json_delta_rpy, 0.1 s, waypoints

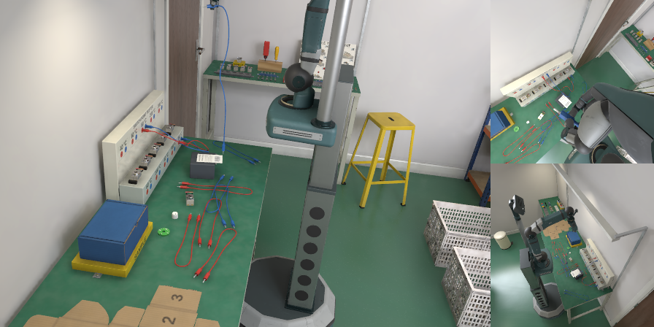R 399 66 1543, -7 59 -81, 31 -76 -57, 0, tips 18 34 108, 19 53 110, 7 46 63. Base. Camera -49 1718 1824, 15 -87 -47, -97 -21 8

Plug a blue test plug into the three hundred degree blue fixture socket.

{"arm": {"position": {"x": 4.8, "y": -70.5, "z": 0.0}, "rotation": {"roll": 0.0, "pitch": 0.0, "yaw": -10.0}, "thumb": {"thumb_x": 2.1, "thumb_y": 25.1, "thumb_z": -19.1}, "index": {"index_x": 6.8, "index_y": -28.5, "index_z": -27.2}, "middle": {"middle_x": 0.0, "middle_y": 0.0, "middle_z": 0.1}}, "base": {"forward": 0.1, "left": 0.0, "turn_left": 0.0}}
